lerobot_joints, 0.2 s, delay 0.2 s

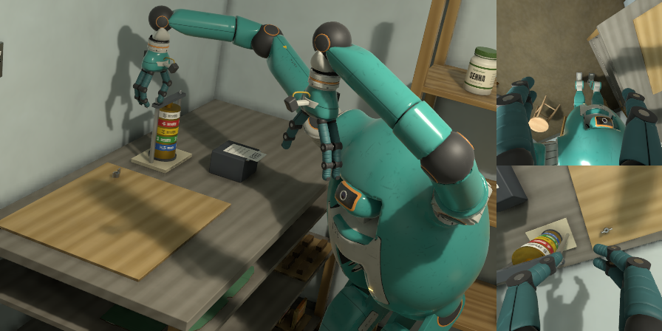R joints 61 121 -50 70 117 -91 -42, 348 -680 1028, 1 -1 -100, 95 30 0, 46, tips 0 -34 146, 12 29 146, -12 29 146. L joints 140 60 -67 90 -57 115 -18, 423 121 1205, 0 0 -100, 0 -100 0, 126, tips 0 75 145, 12 -74 147, -12 -74 147. Torso joints 412. Base. Camera 1377 1222 1774, -55 -74 -39, -83 53 15
{"right_j1.pos": 61.4, "right_j2.pos": 120.7, "right_j3.pos": -49.8, "right_j4.pos": 69.5, "right_j5.pos": 117.4, "right_j6.pos": -91.0, "right_j7.pos": -42.2, "right_grip.pos": 36, "right_thumb_x.pos": 0.0, "right_thumb_y.pos": -34.3, "right_thumb_z.pos": 146.5, "right_index_x.pos": 11.5, "right_index_y.pos": 28.9, "right_index_z.pos": 146.4, "right_middle_x.pos": -11.5, "right_middle_y.pos": 28.7, "right_middle_z.pos": 146.1, "left_j1.pos": 139.9, "left_j2.pos": 60.0, "left_j3.pos": -66.7, "left_j4.pos": 90.1, "left_j5.pos": -57.0, "left_j6.pos": 114.9, "left_j7.pos": -18.3, "left_grip.pos": 100, "left_thumb_x.pos": 0.0, "left_thumb_y.pos": 75.1, "left_thumb_z.pos": 145.4, "left_index_x.pos": 11.5, "left_index_y.pos": -74.0, "left_index_z.pos": 146.6, "left_middle_x.pos": -11.5, "left_middle_y.pos": -74.0, "left_middle_z.pos": 146.6, "t1.pos": 411.5, "forward.pos": 0.0, "left.pos": 0.0, "turn_left.pos": 0.0}

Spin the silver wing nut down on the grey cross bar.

{"right_j1.pos": 62.0, "right_j2.pos": 113.5, "right_j3.pos": -44.4, "right_j4.pos": 57.4, "right_j5.pos": 110.2, "right_j6.pos": -96.7, "right_j7.pos": -50.9, "right_grip.pos": 32, "right_thumb_x.pos": 0.0, "right_thumb_y.pos": -28.9, "right_thumb_z.pos": 145.3, "right_index_x.pos": 11.5, "right_index_y.pos": 29.0, "right_index_z.pos": 146.3, "right_middle_x.pos": -11.5, "right_middle_y.pos": 28.6, "right_middle_z.pos": 146.1, "left_j1.pos": 139.9, "left_j2.pos": 60.0, "left_j3.pos": -66.6, "left_j4.pos": 90.1, "left_j5.pos": -56.9, "left_j6.pos": 114.9, "left_j7.pos": -18.3, "left_grip.pos": 100, "left_thumb_x.pos": 0.0, "left_thumb_y.pos": 75.1, "left_thumb_z.pos": 145.4, "left_index_x.pos": 11.5, "left_index_y.pos": -74.0, "left_index_z.pos": 146.6, "left_middle_x.pos": -11.5, "left_middle_y.pos": -74.0, "left_middle_z.pos": 146.6, "t1.pos": 411.5, "forward.pos": 0.0, "left.pos": -0.1, "turn_left.pos": 0.0}
